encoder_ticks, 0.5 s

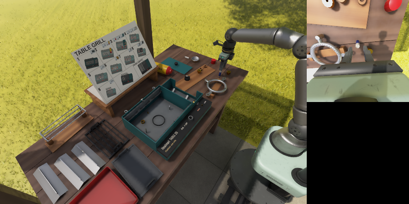R joints 27 24 11 85 -5 71 -16, 551 -177 75, 0 0 -100, 1 -100 0, 34. Torso joints 297. Base. Camera 259 778 775, 48 -46 -75, -74 -66 -7
2357,2323,2175,3016,1994,2858,1869,34,297,0,0,2048

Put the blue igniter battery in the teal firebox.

2355,2331,2174,3022,1993,2844,1870,34,297,0,0,2048
